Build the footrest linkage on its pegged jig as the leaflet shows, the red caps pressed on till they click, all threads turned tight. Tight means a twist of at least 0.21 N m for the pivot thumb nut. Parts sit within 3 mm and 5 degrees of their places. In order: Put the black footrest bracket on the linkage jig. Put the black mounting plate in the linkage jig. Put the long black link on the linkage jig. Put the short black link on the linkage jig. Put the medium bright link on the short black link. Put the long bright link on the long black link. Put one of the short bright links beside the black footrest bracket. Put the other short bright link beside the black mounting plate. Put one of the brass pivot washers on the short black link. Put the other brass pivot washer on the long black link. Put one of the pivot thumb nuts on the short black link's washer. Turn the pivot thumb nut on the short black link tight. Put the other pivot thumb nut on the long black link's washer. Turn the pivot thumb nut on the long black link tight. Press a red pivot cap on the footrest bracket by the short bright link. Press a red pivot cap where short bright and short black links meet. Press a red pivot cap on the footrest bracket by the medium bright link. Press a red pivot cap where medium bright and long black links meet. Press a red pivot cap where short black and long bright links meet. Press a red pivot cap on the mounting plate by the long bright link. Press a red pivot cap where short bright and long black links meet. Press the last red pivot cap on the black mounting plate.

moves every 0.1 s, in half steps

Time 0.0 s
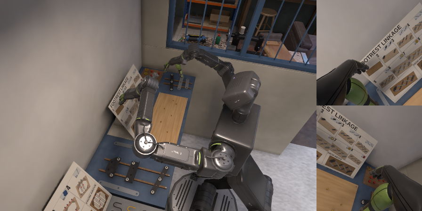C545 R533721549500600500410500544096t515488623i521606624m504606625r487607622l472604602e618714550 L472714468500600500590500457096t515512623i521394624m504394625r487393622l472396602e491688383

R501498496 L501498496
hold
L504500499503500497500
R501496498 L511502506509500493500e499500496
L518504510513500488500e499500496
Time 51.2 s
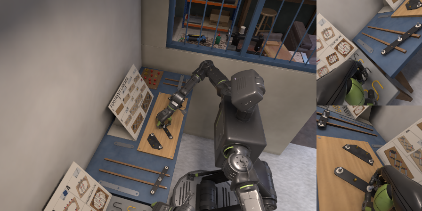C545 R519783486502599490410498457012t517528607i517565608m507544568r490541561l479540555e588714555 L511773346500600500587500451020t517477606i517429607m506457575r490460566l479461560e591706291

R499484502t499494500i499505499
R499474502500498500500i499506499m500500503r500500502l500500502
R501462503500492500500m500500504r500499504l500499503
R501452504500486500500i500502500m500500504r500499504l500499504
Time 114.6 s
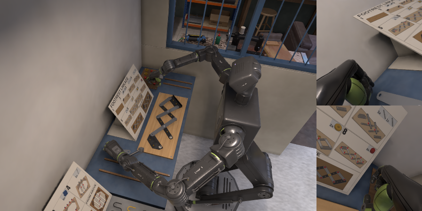C545 R502763567500600500409500542018t517524607i517570608m507543574r490540566l479539560e596701579 L439773437457579544555562443000t521456581i518454624m506456575r490460566l478462560e526729353

L503492499
L503482499
L501476498
L502478501
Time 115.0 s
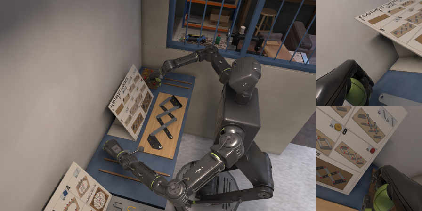C545 R502763567500600500409500542018t517524607i517570608m507543574r490540566l479539560e596701579 L439771437457579544555562443000t521456581i518452625m506456575r490460566l478462560e526727353

L502484501
L503492499
hold
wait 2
Lt499499507i498491502
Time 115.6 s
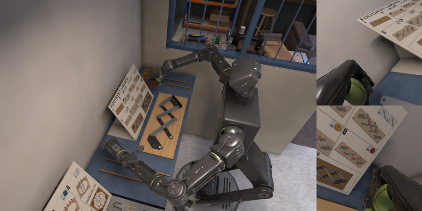C545 R502763567500600500409500542018t517524607i517570608m507543574r490540566l479539560e596701579 L439769437457579544555562443000t521456581i518452625m506456575r490460566l478462560e525726352

Lt498508529i497472504
Lt495532542i497457502
Lt495551533i499451497l501500500
Lt496545514i500464495
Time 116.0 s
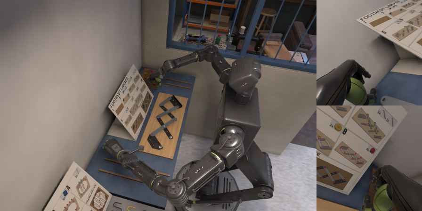C545 R502763567500600500409500542018t517524607i517570608m507543574r490540566l479539560e596701579 L439769437457579544555562443033t517484623i515415628m506456575r490460566l478461560e525726352

Lt498528500
hold
Lt500505499
hold
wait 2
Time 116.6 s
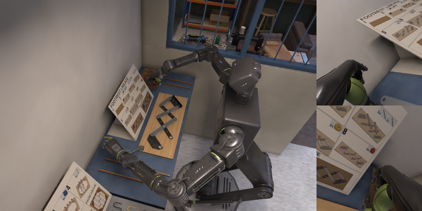C545 R502763567500600500409500542018t517524607i517570608m507543574r490540566l479539560e596701579 L439769437457579544555562443071t515512623i515396624m506456575r490460566l478462560e525726352

hold
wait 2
R498498516t501505500i501495500 L508492503494506494500t500486501i500508501
R494498534 L515490505488510487500t500483500i500512501
R491498550t500504500i500495500 L516486502484512484500t500485497i500511501
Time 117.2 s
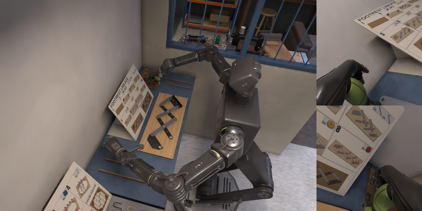C545 R501763572500600500409500542012t518528607i518566608m507543574r490540566l479539560e597701579 L442768438464584541555555438051t515498624i515407627m506456575r490460566l478462560e522717353

R488498564i500498500 L519490500481512483500t500489490i500506498
R487496574t499499500 L516486497480512485500t501488484i500508490e475384548
R487498574t500500499i501496499l500500499 L518490498476514483500t501489486i500510484e477394564
R488498566t500501500i500499500l501500500 L518488498474514483500t501489492i501510484e486406565
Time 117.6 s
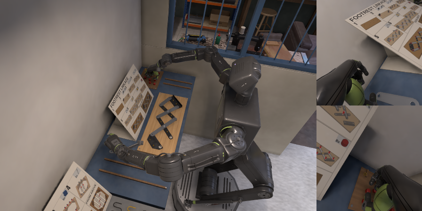C545 R498763587500600500409500542010t517529606i518563608m507543574r490540566l479539559e596702579 L445766438478593531554538425030t517483608i515420613m506456575r490460566l478462560e517693363

R491496550l500500501 L518486498476514483500t500497498i502509491e491438550
R494494536t500501500l500500501 L520490498480512485500t500498499i500501500e495466532
R497496520i500501500 L519492500477512486500t500496499i500501499m500500499r500500499l501499499e496476528
R500496506 L519490500476514485500t500497500i500504499m501500500r500499500l500499500e496478530
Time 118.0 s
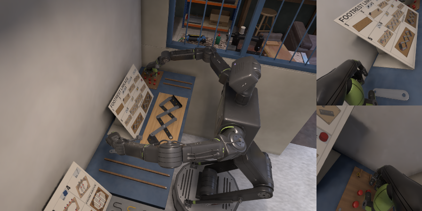C545 R496763594500600500409500542009t517530606i518564608m507543574r490540566l479539560e594702578 L449764438490598516549519415023t517478606i516424609m506456574r490460566l479461559e516683370

R500496500 L521488501474514484500t499500500i500500499e494480534
L521488501473514486500t500495499i501505498m500500497r500500498l500500498e494482536
L516492502478512490500t500502500i500502499m499500500r500501500l501500500e496488530
Lt501499499i501506498m500500499r500500499l501500499e496496518
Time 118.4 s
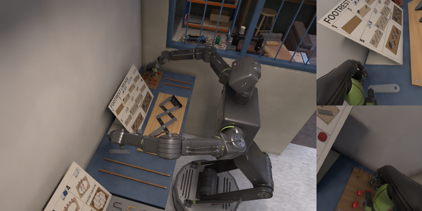C545 R496763595500600500409500542009t517530606i518564608m507543574r490540566l479539560e593702578 L453763438499600500542500409019t516477606i517429607m506456573r490460565l479461559e515679376

Lt500501500i500501500m500500502r500500501l500500501
Lt500496499i500504499m500500499r500500499l500500499
Lt500500501i500499502m500500501r500500501l500500501
B501504500
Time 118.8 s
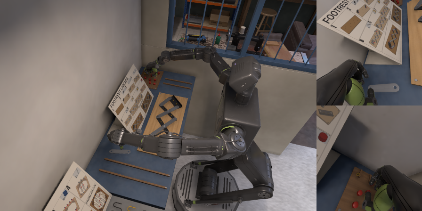C545 R496763594500600500409500542009t517530606i518564608m507543574r490540566l479539560e594702578 L453763438500600500542500409017t517476606i517431607m506456574r490460565l479461559e515679377

B505516500
Li500499500 B511531499
B514541499
L494504487 B514541499
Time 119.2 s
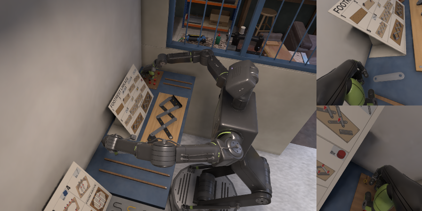C545 R488763582500600500410500543009t517530606i518564608m507543574r490540566l479539560e587702568 L445763426500600500542500409019t517477607i517429608m506456574r490460566l478461559e508679367

B511532499
R510500508 B506517499
hold
hold
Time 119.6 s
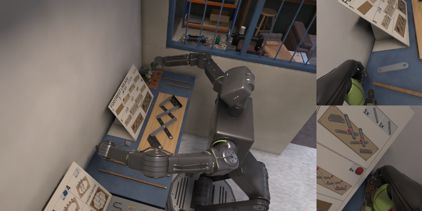C545 R485763577500600500410500543009t517530606i518564608m507543574r490540566l479539560e583702561 L442763421500600500541500409019t517477607i517429608m506456574r490460566l478461559e503678360

hold
hold
hold
hold
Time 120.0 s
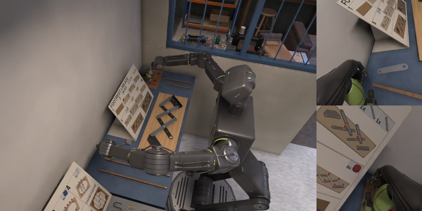C545 R485763577500600500410500543009t517530606i518564608m507543574r490540566l479539560e582702561 L441763421500600500541500409019t517477607i517429608m506456574r490460566l478461559e503679360

hold
hold
hold
L516502520501512496500e493520502
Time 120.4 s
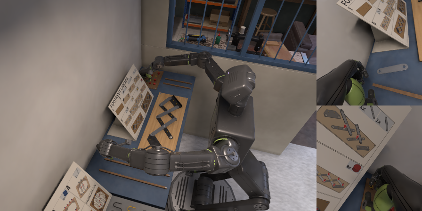C545 R485763578500600500410500543009t517530606i518564608m507543574r490540566l479539560e583702561 L442763422500600500540500409019t517477607i517429608m506456574r490460566l478461559e503679360

L528506542503524491500e485542505
L536510553505530487500e483552513
L541514559505532487500e481554525
L540526556503534486500e480560538
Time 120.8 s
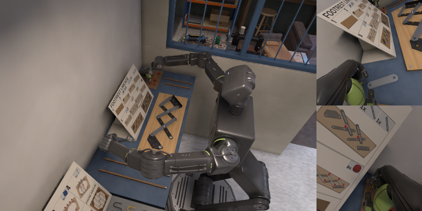C545 R485763577500600500410500543009t517530606i518564608m507543574r490540566l479539560e582702561 L450766434509600502519500402019t517477607i517429608m506456574r490460566l478461559e500688363

L533536545503534486500e481562548
L520542526502528488500e485558548
L509538512503520492500e491550537
L502522501501510496500e495528526
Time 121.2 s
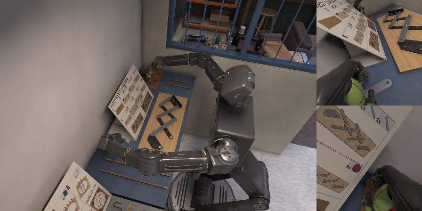C545 R485763578500600500410500543009t517530606i518564608m507543574r490540566l479539560e582702561 L454775439517599500500500400019t517477607i517429608m506456574r490460566l478461559e497700371

Le498510512
L501496496
hold
L501502498
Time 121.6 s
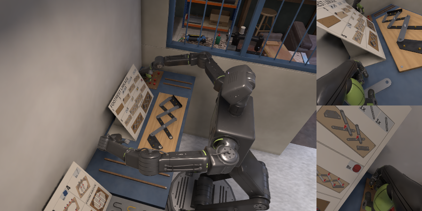C545 R485763578500600500410500543009t517530606i518564608m507543574r490540566l479539560e583702561 L454775439517599500500500400019t517477607i517429608m506456574r490460566l478461559e497700372

L499518497
L499534496500502500500
L500540494
L499536496
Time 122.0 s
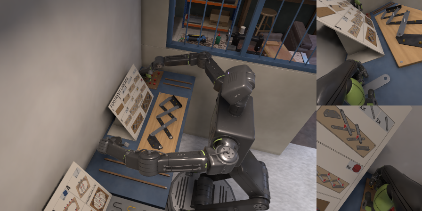C545 R485763578500600500410500543009t517530606i518564608m507543574r490540566l479539560e583702561 L453782439517598500499500400019t517477607i517429608m506456574r490460566l478461559e497705374

L501528496
L503520499
L501508498
hold
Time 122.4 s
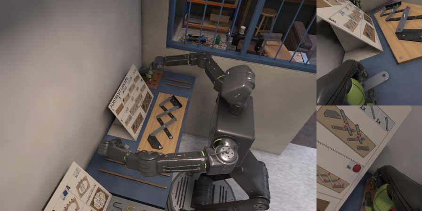C545 R485763578500600500410500543009t517530606i518564608m507543574r490540566l479539560e583702561 L453786439517598500499500400019t517477607i517429608m506456574r490460566l478461559e497709375

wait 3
L501498496
L502498494
hold
hold
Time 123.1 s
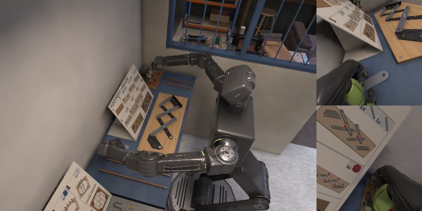C545 R485763578500600500410500543009t517530606i518564608m507543574r490540566l479539560e583702561 L453786438517598500499500400019t517477607i517429608m506456574r490460566l478461559e497708375

hold
L503500499
L503502499
L503504499
L503498497
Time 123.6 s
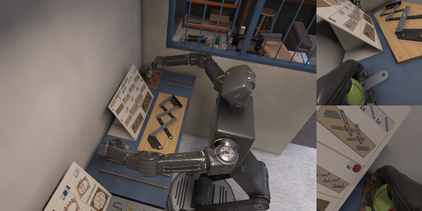C545 R485763578500600500410500543009t517530606i518564608m507543574r490540566l479539560e583702561 L453786438517599500499500400019t517477606i517429608m506456574r490460566l478461559e497709375

hold
L501498498
hold
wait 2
Lt500495500i500505500
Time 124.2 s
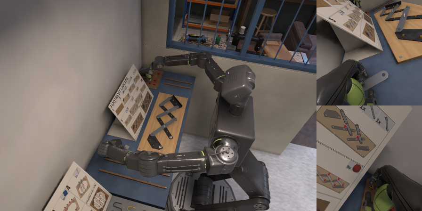C545 R485763578500600500410500543009t517530606i518564608m507543574r490540566l479539560e582702561 L453786438517598500499500400019t517477607i517429608m506456574r490460566l478461559e497709375

hold
Li501505500
Li501505500
Lt501499500i501505500
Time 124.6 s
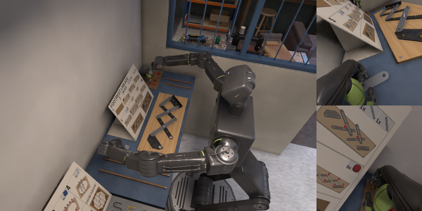C545 R485763578500600500410500543009t517530606i518564608m507543574r490540566l479539560e583702561 L453786438517598500499500400012t517472607i518435608m506456574r490460566l478461559e497709375

Lt501501500i500501500
L501498496t500499498i500503498m500500499r500500499
Lt500495497i501505497m500500497r500500497l501500497
Lt500493497i501508496
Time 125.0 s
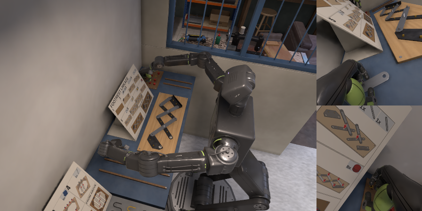C545 R485763578500600500410500543009t517530606i518564608m507543574r490540566l479539560e583702561 L453786438517598500499500400012t517473606i518436608m506456573r490460565l479461559e497709375

L503498499m500500497r500500497e501516496
Lt500492497i501510496m500500497r500500497l501500498e504528489
Li502510496m500500497l501500498e504534489
Lm500500497r500500497l500500498e505534491
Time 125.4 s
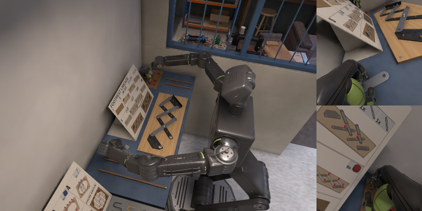C545 R485763578500600500410500543009t517530606i518564608m507543574r490540566l479539560e583702561 L453786438517599500499500400011t518472607i518436608m506456569r490460561l479461555e497713372

Lm500500497l500500498e504534495
Lm500500497r500499497l500500498e506534496
Le508536496
Lm500500497r500499498l500499498e506534500
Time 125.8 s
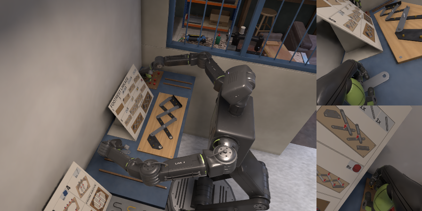C545 R485763578500600500410500543009t517530606i518564608m507543574r490540566l479539560e583702561 L453786438517599499499500400011t518472607i518436608m506456565r490459558l479461553e499720370

Le508536503
L503498499e509536503
Lm500499499r499499499l500499499e511536506
Le509534510
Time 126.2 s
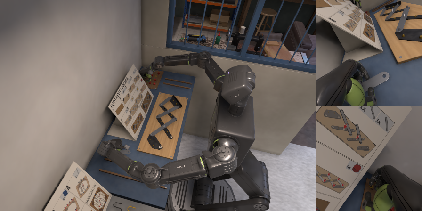C545 R485763578500600500410500543009t517530606i518564608m507543574r490540566l479539560e582702561 L453786438517599499499500400011t518472607i518436608m506456563r490459557l478459551e501727370

Le511534512
Lr500498499l500499500e511534517
Le510532519
Le510530519
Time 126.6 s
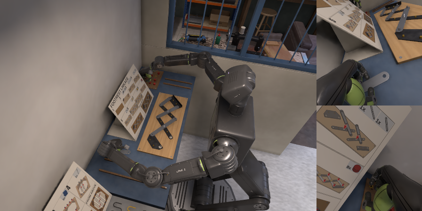C545 R485763578500600500410500543009t517530606i518564608m507543574r490540566l479539560e582702561 L453786438517598500499500400012t518472607i518436608m506455563r490457556l478458551e503734373

L501498498e511530523
Le512528525
L502496501e512524527
L503488499
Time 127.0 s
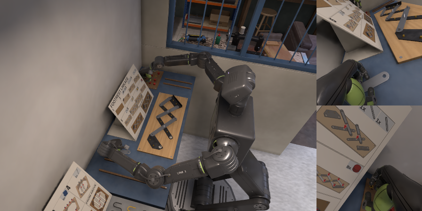C545 R485763578500600500410500543009t517530606i518564608m507543574r490540566l479539560e582702561 L453786438518598500499500400012t518472607i518436608m506455563r490457556l478458551e506741377

L503472499
L501446496501498503500
L508428496501494503500
L528428493500486506500
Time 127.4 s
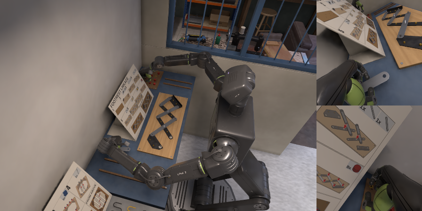C545 R485763578500600500410500543009t517530606i518564608m507543574r490540566l479539560e583702561 L453776438516599500501500400012t518472607i518436608m506455563r490457556l478458551e505739374

L549438492499478508500e523530447
L568450488499472510500e533542442
L585460487499468510500e539540437
L594472486499468510500
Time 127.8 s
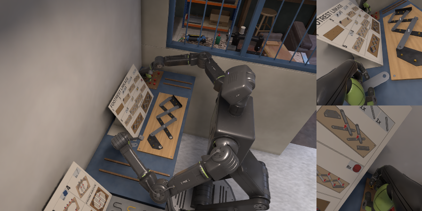C545 R485763578500600500410500543009t517530606i518564608m507543574r490540566l479539560e583702561 L466766436508600501521499402012t518472607i518436608m506455563r490457556l478458551e512747361

L591482489499472510500e545546469
L581488492497476509500e560584534
L563492495497482508500e564592571
L543494492497486503500e550566564
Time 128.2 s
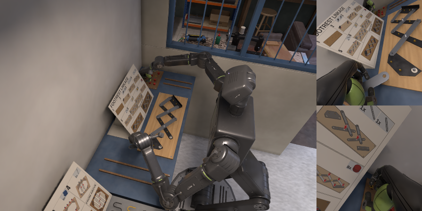C545 R485763578500600500410500543009t517530606i518564608m507543574r490540566l479539560e582702561 L483763434500600501539501408012t518472607i518436608m506455563r490457556l478458551e524762363

L521496495497492501500e523530536
L508498496
hold
hold
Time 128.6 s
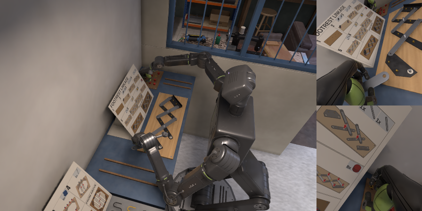C545 R485763578500600500410500543009t517530606i518564608m507543574r490540566l479539560e582702561 L486763433499600500542500409012t518472607i518436608m506455563r490457556l478458551e527766367

hold
hold
L502498501
L502498501
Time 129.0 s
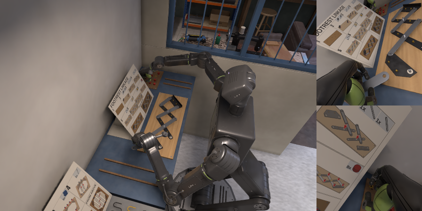C545 R485763578500600500410500543009t517530606i518564608m507543574r490540566l479539560e582702561 L486763434500600500542500409012t518472607i518436608m506455563r490457556l478458551e527765367

hold
hold
B500498500
B499491501
B499479503
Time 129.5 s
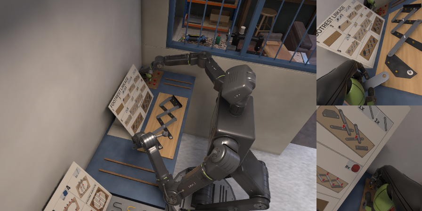C545 R485762579500600501410500543009t517530606i518564608m507543574r490540566l479539560e583702562 L486763435500600500542500409012t518472607i518436608m506455563r490457556l478458551e527765369

B498466506
B497455507
B497449508
B497447508
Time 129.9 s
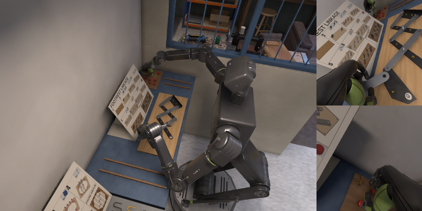C545 R489763596500600500409500541009t517530606i518564608m507543574r490540566l479539560e586702579 L493763452500600500544500410012t518472607i518436608m506455563r490457556l478458551e534765384

B497449508
B497456507
B498465506
B498477503
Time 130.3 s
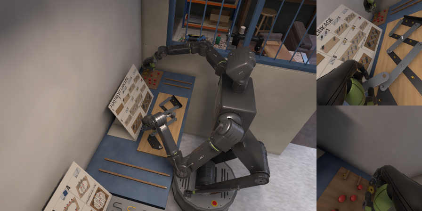C545 R491763611500600500408500539009t517530606i518564608m507543574r490540566l479539560e589702596 L498763467500600499546500411012t518472607i518436608m506455563r490457556l478458551e541765401

hold
hold
hold
hold
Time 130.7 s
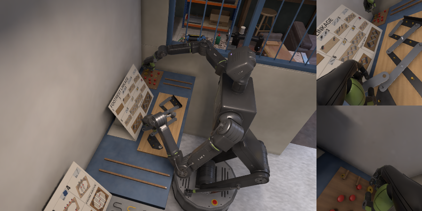C545 R491762610500600501408500539009t517530606i518564608m507543574r490540566l479539560e589702599 L498763466500600500546500411012t518472607i518436608m506455563r490457556l478458551e542766403

hold
Lt500491495
hold
hold
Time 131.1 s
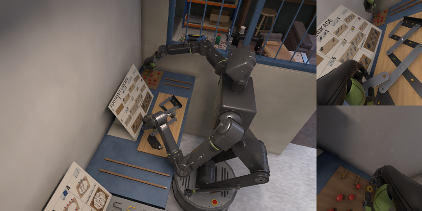C545 R492763611500600500408500539009t517530606i518564608m507543574r490540566l479539560e589702599 L498763468500600500546500411012t518472607i518436609m506455563r490457556l478458551e542765403

hold
hold
L526500486503492497500e527526524
L552504472505482493500e560550546
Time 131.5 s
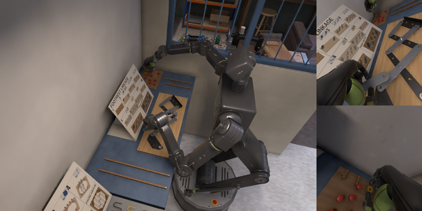C545 R491763611500600500408500539009t517530606i518564608m507543574r490540566l479539560e589702599 L502763466501600501549500413012t518472607i518436609m506455563r490457556l478458551e544768405

L575508456506474489500e588560558
L586514449509470486500e602556555
L578530453509470486500e608548536
L560544462508472488500e605536516
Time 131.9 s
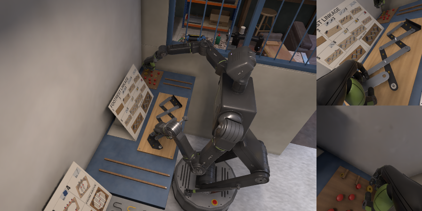C545 R492763611500600500408500539009t517530606i518564608m507543574r490540566l479539560e589702599 L518768457509599509567501425011t518472607i518436609m506455563r490457556l478458551e565779415

L534548476505478491500e584522502
R501498498 L514542490505486493500
L503524497
L501508498501498498500
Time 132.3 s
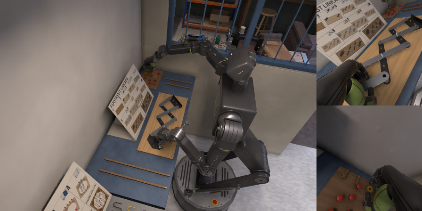C545 R492763611500600500408500539009t517530606i518564608m507543574r490540566l479539560e589702599 L521776455512598513573500432011t518472607i518436609m506455563r490457556l478458551e579783415

hold
hold
hold
L501502496499498502500
L501506496e511500487
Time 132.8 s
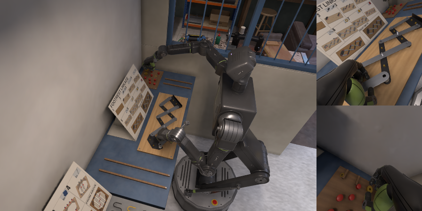C545 R492763611500600500408500539009t517530606i518564608m507543574r490540566l479539560e589702599 L521776455511599513574500433011t518472607i518436609m506455563r490457556l478458551e580783415

L501508496e512500485
L501508496502498501500e512500489
L501506498e510502495
L501504498e505502498
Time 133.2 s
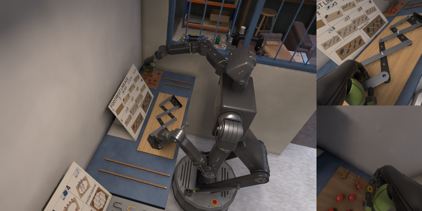C545 R492763611500600500408500539009t517530606i518564608m507543574r490540566l479539560e589702599 L521778455511598513574501433011t518472607i518436609m506455563r490457556l478458551e582783412

L501506498
L501508498
L501508498
L501508498e505500487
